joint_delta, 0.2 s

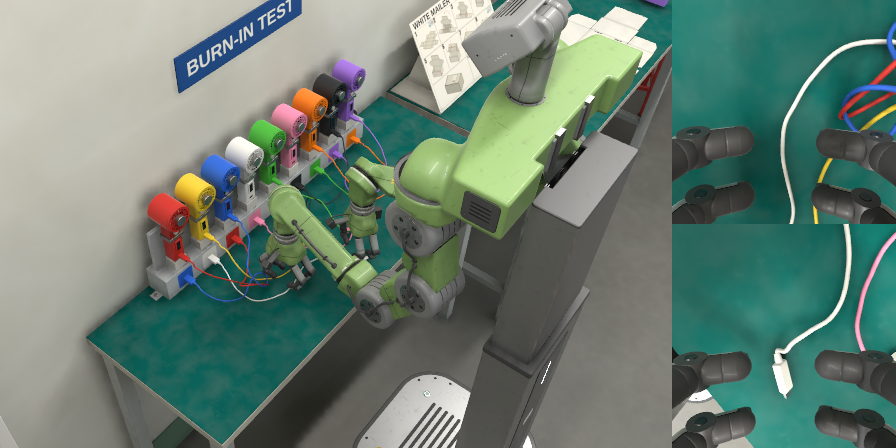R joints -31 -37 72 64 140 120 -160, 369 -22 52, 1 3 -100, 87 -50 0, 34, tips 19 -25 130, 18 25 130, -18 26 130, -18 -25 130. L joints -7 -10 34 85 124 140 -44, 449 161 52, 0 3 -100, 100 6 0, 33, tips 18 25 130, 18 -24 130, -18 -25 131, -18 25 130. Torso joints 760. Base. Camera -345 1065 1531, 40 -55 -73, -79 -61 3

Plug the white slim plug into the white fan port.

R508481502498484504478493t500502500i500495500m500495500r500505500 L485514463504524468584493t500498500i500505500m500505500r500495500
